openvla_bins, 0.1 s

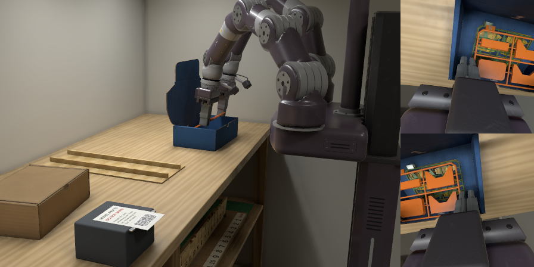R 82 -80 1835, -15 95 28, 38 -20 90, 6. L 15 -41 1674, -15 96 26, 38 -18 91, 5. Base. Camera 447, 2 -97 -23

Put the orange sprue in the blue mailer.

128 140 130 128 128 128 24 128 141 130 128 128 128 23 128 128 128
